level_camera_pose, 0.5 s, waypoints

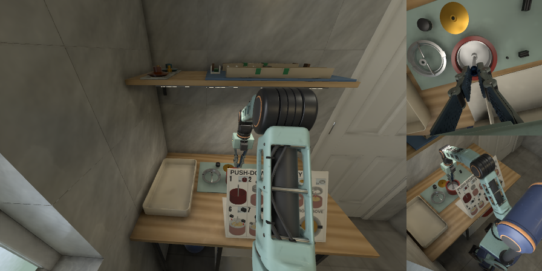R 196 527 567, 0 100 0, 100 0 -7, 14. Base. Camera 687, 0 52 86, 100 0 0
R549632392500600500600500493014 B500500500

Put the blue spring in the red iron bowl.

R549646392500600500600500492010
